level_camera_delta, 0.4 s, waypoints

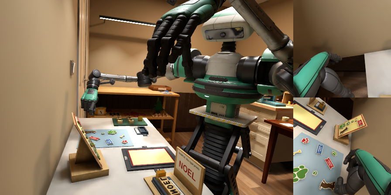R -261 268 890, 1 100 1, 9 1 -100, 24, tips 16 19 106, 17 74 107, 6 43 74, -10 40 65, -22 39 59. L 47 3 333, 0 100 1, 72 0 70, 96, tips 15 12 123, 21 -106 124, 4 -106 125, -13 -107 122, -28 -104 102. Base. Camera 382, 1 17 99, 100 -8 0

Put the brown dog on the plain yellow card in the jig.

R481572526500474500501t500499500i500501501m500500500r500500500l501500501 L500500500 B500500500
